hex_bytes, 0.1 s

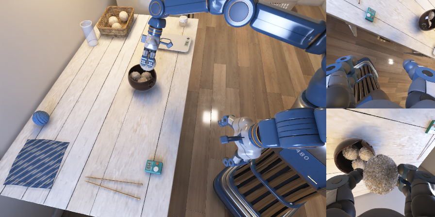R -84 584 692, -28 90 -33, -7 -36 -93, 59, tips 0 -42 116, 15 40 117, -15 39 117. L 179 521 246, -33 89 32, -15 -38 91, 88, tips 0 56 117, 15 -54 118, -15 -54 118. Camera 811, -2 82 58, 100 3 0

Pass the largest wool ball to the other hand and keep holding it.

8698A57DB75586B85A9E380080080080080080080080080082785A82176284587D2B0800800800800800800800800800
